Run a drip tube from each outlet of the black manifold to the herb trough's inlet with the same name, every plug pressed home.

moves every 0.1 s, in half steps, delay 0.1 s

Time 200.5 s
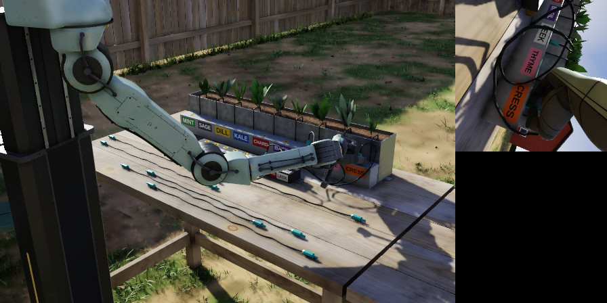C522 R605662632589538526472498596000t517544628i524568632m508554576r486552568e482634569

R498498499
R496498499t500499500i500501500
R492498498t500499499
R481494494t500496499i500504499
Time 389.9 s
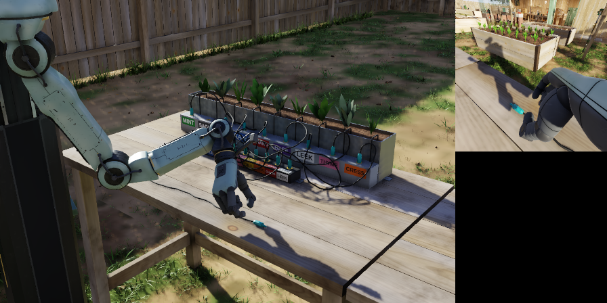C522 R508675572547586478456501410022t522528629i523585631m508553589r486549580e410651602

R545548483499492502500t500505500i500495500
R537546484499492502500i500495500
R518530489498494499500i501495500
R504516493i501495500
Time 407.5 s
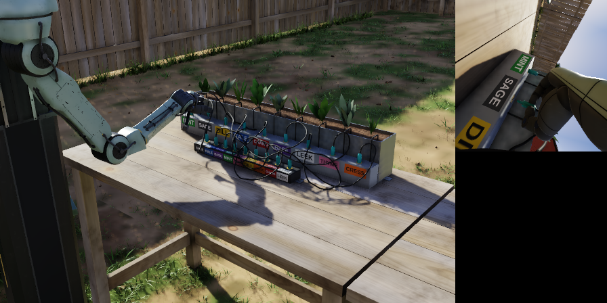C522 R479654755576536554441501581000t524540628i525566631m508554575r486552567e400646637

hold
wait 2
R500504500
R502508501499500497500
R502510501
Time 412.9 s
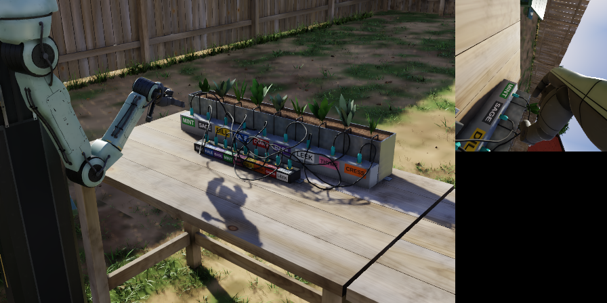C522 R446637726572543554440503580039t518516641i520596640m508552589r486548580e383657619

R433454432500502500500
R439458436t501500499
R455468452
R472480470497502501500
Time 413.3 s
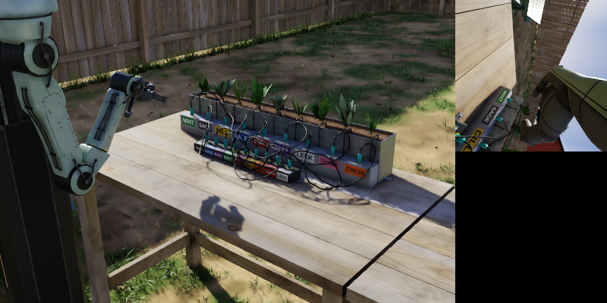C522 R432627711573543553440502580038t520517639i520596640m508552589r486548580e376660611

R487492487
R497498497500502500500
hold
hold
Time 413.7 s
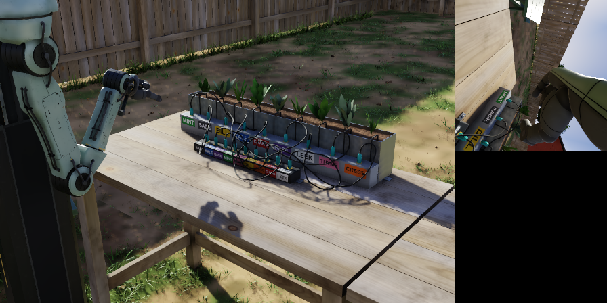C522 R430626708574543552441503581038t520517639i520596640m508552589r486548580e374660610

hold
hold
hold
hold
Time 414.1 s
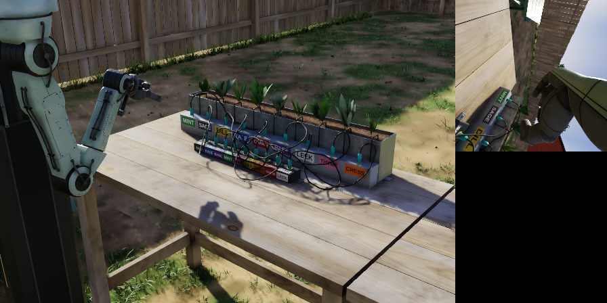C522 R430626708574543552441503581038t520517639i520596640m508552589r486548580e374660610

hold
hold
hold
hold
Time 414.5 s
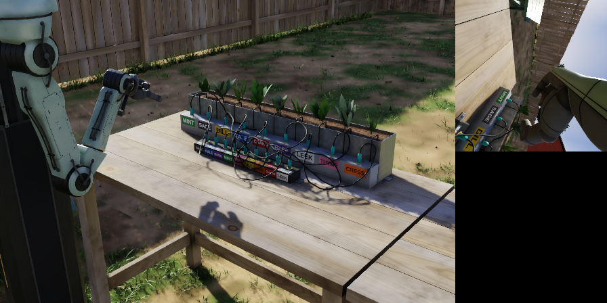C522 R430626708574543552441503581038t520517639i520596640m508552589r486548580e374660610

done
